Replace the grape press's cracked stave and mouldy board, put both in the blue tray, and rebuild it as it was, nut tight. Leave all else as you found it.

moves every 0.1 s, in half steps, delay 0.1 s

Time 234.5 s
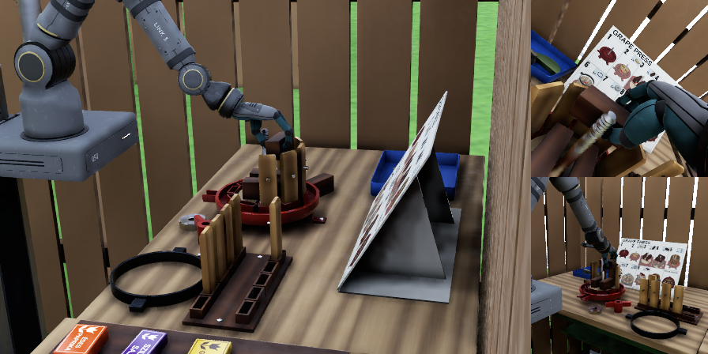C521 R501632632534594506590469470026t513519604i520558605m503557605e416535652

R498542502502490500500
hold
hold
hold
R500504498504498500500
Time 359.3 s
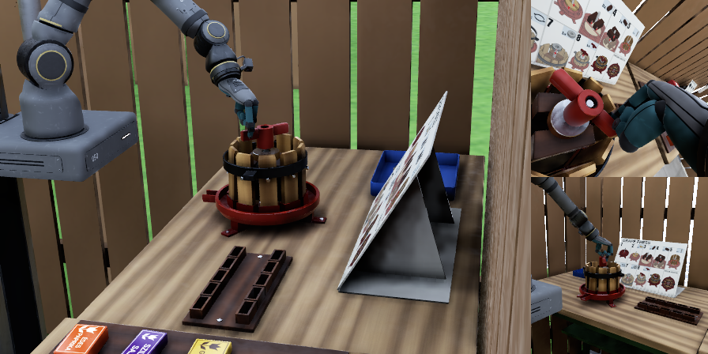C521 R485620634505600492549491413000t518537567i514543605m505536562e407529679

R495502540i500500499
R499502516i500501500
Ri500498500
hold
hold
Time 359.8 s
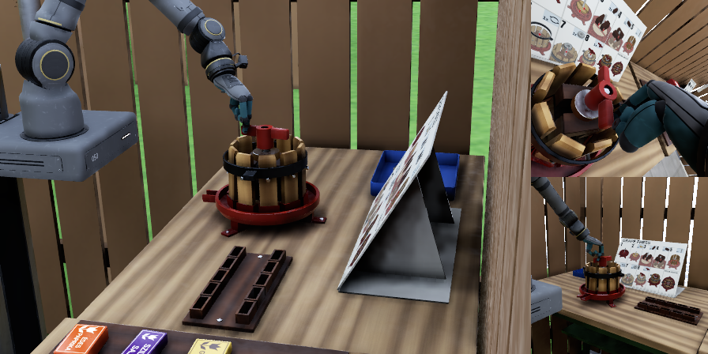C521 R483620641504600492549491413000t518537567i514544605m505536562e405529680

hold
Ri500497499
R509502511
R525504534i500497499
R545504547i501496499
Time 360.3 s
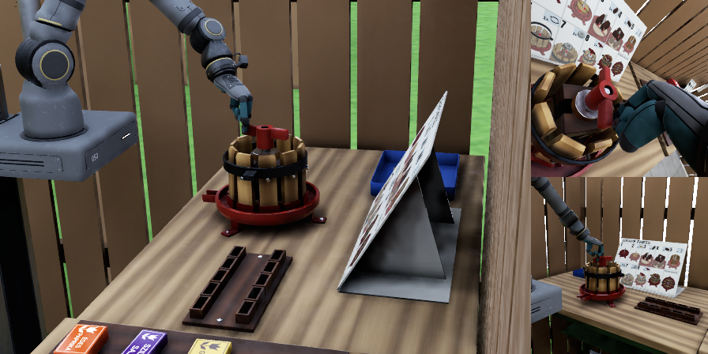C521 R484620642504600492549491413000t518537567i514541605m505536562e406529681

R565504543
R576504521
R578504494
R570504467
R556502446i499500500
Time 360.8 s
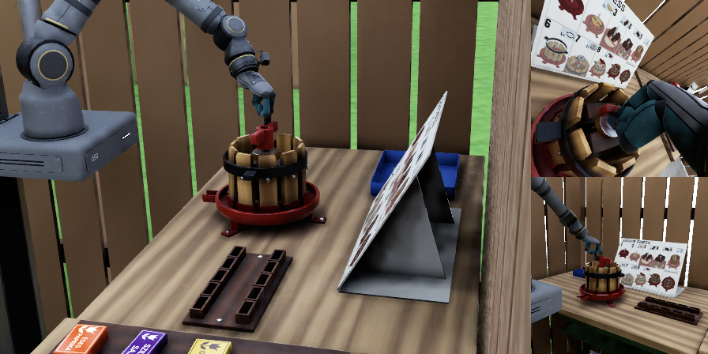C521 R499620647504600492549491413000t518537567i515538604m505536562e416536683

R535502429
R510502421i499501500
R482504423
R457504431
R436504450
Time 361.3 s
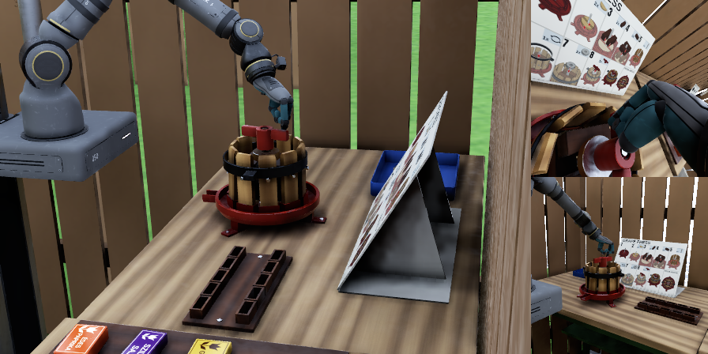C521 R503621632504600493549492413000t518537567i515537603m505536562e420537677

R424502475i499502501
R422502504
R426504529i499503501
R442504552i499504501
R463504569
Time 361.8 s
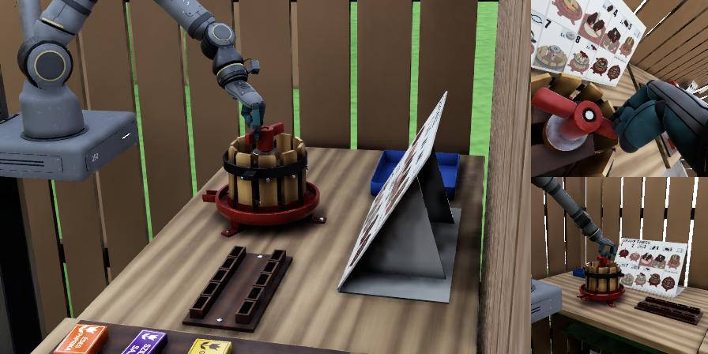C521 R487621631505600492549491413000t518537567i514540605m505536562e409530679

R489504577
R516504577
R541504565
R562504550
R574504525
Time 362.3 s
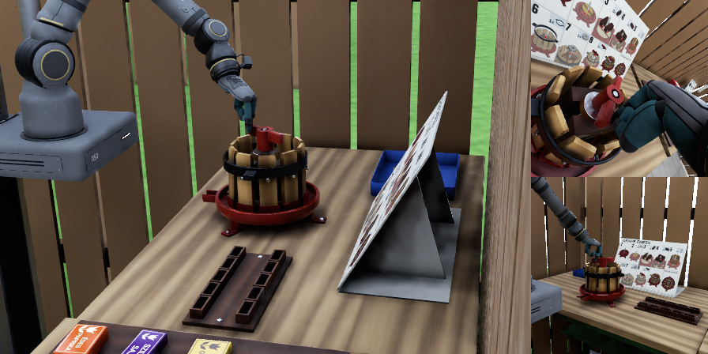C521 R488621646504600492549491413000t518537567i514540605m505536562e409532684

R578504500
R572504473
R558504448
R539502429
R514502421
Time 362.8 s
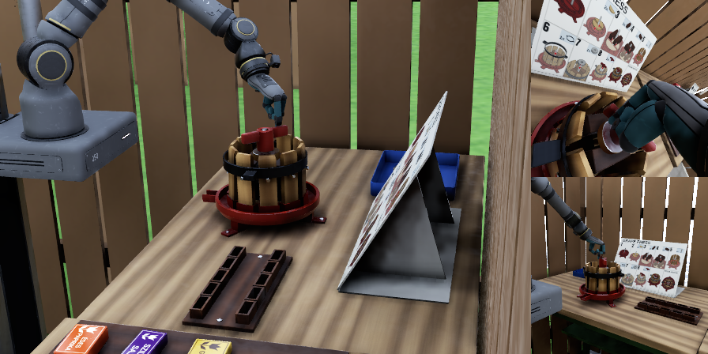C521 R503621643504600492549492413000t518537567i515539604m505536562e420539681

R486502423
R461504431
R440502448
R426504469i499504501
R422502498i499504501
